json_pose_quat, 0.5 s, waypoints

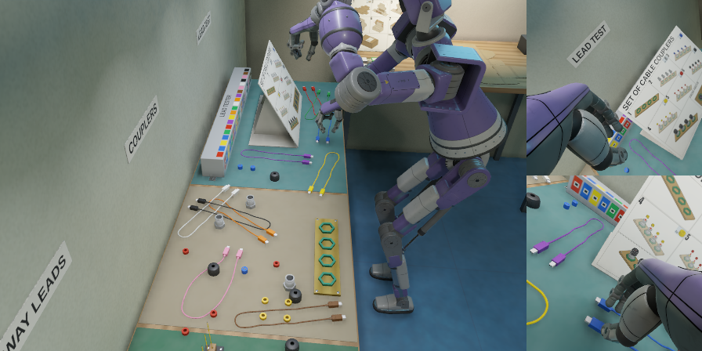R 366 -55 55, 0 0 -100, 100 -6 0, 23, tips 15 28 124, 24 65 125, 6 66 125, -10 41 66. L 476 72 401, 0 0 -100, -88 48 0, 22, tips 15 -28 124, 23 -65 125, 6 -66 126, -10 -40 66. Base. Camera 457 1456 966, 9 -79 -60, -99 -10 -1
{"right": {"position": [0.366, -0.055, 0.055], "rotation": [0.000, 0.729, 0.684, 0.001], "gripper": 0.023, "thumb": [0.015, 0.028, 0.124], "index": [0.024, 0.065, 0.125], "middle": [0.006, 0.066, 0.125], "ring": [-0.010, 0.041, 0.066]}, "left": {"position": [0.476, 0.072, 0.401], "rotation": [0.000, 0.509, -0.861, -0.001], "gripper": 0.022, "thumb": [0.015, -0.028, 0.124], "index": [0.023, -0.065, 0.125], "middle": [0.006, -0.066, 0.126], "ring": [-0.010, -0.040, 0.066]}, "base": [0.000, 0.000, 0.000]}

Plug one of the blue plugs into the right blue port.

{"right": {"position": [0.365, -0.056, 0.036], "rotation": [0.000, 0.730, 0.684, 0.000]}, "left": {"gripper": 0.023, "index": [0.023, -0.066, 0.125]}}
